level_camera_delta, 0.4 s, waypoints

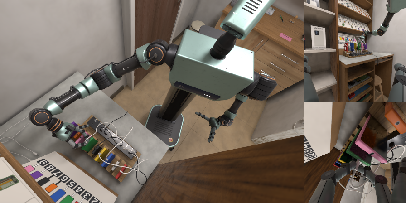R -253 793 126, 60 73 -31, 3 37 93, 45, tips 0 -6 144, 12 104 128, -12 8 145. L 444 901 265, -94 -20 -28, -29 5 96, 126, tips 0 96 132, 12 -103 128, -12 -103 128. Base. Camera 1848, 11 90 43, 99 -12 0

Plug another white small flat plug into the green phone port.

R500508500500502500486t500510494i500500500m500486493 L500500500t500500500i500500500m500500500 B500499500
